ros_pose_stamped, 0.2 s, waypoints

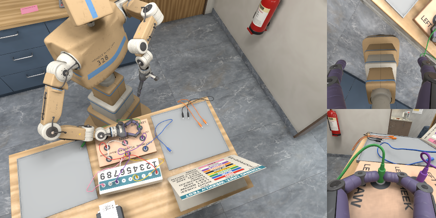R 423 -206 39, 68 71 -19, 73 -68 6, 5, tips 0 -11 130, 0 10 130. L 347 -18 188, 0 0 -100, 0 -100 0, 126, tips 0 75 146, 0 -74 147. Base. Camera 786 -650 1310, -21 43 -88, 87 50 3
right_pose: {position: {x: 0.4232, y: -0.2064, z: 0.0392}, orientation: {x: -0.698, y: -0.327, z: -0.594, w: 0.232}}
right_gripper: {position: 0.0048}
right_thumb: {thumb_x: 0.0000, thumb_y: -0.0115, thumb_z: 0.1296}
right_index: {index_x: 0.0000, index_y: 0.0100, index_z: 0.1302}
left_pose: {position: {x: 0.3469, y: -0.0183, z: 0.1876}, orientation: {x: -1.000, y: 0.000, z: 0.001, w: 0.000}}
left_gripper: {position: 0.1261}
left_thumb: {thumb_x: 0.0000, thumb_y: 0.0746, thumb_z: 0.1460}
left_index: {index_x: 0.0000, index_y: -0.0740, index_z: 0.1466}
base: {forward: 0.0000, left: 0.0000, turn_left: 0.000}

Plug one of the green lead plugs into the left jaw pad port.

right_pose: {position: {x: 0.4231, y: -0.2063, z: 0.0387}, orientation: {x: -0.698, y: -0.327, z: -0.594, w: 0.232}}
right_gripper: {position: 0.0000}
right_thumb: {thumb_x: 0.0000, thumb_y: -0.0095, thumb_z: 0.1282}
right_index: {index_x: 0.0000, index_y: 0.0070, index_z: 0.1282}
left_pose: {position: {x: 0.3465, y: -0.0184, z: 0.1877}, orientation: {x: -1.000, y: 0.000, z: 0.000, w: 0.000}}
base: {forward: 0.0001, left: 0.0001, turn_left: 0.000}
